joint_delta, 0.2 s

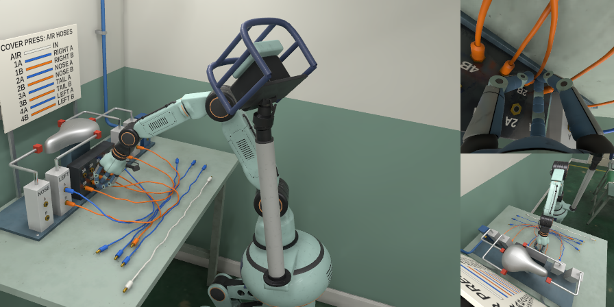R joints -8 15 97 -2 27 -90, 600 88 60, 48 8 -87, -17 99 0, 4, tips 0 -15 145, 9 2 148, -2 5 147. Torso joints 84. Base. Camera -205 1296 919, 23 -87 -44, -95 -30 10

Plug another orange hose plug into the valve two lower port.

R500505494503494494496t500503499i487496493m507492495 B500500500
